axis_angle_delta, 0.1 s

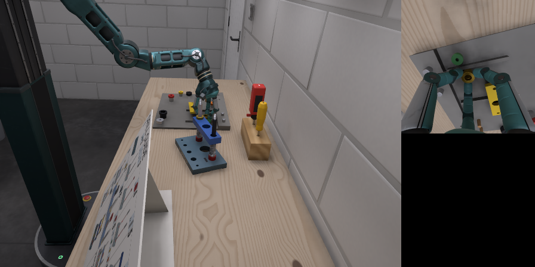R 586 20 37, 0 0 -100, -71 71 0, 23, tips 0 -20 153, 17 10 153, -17 10 153. Base. Camera 499 -1008 547, 6 86 -51, 100 -4 4

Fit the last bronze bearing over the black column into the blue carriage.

position: 0.0 0.0 0.0; gripper: 0.7; thumb: 0.0 0.5 -0.2; index: -0.7 -0.4 -0.4; middle: 0.8 -0.5 -0.4
base: 0.0 0.0 0.0
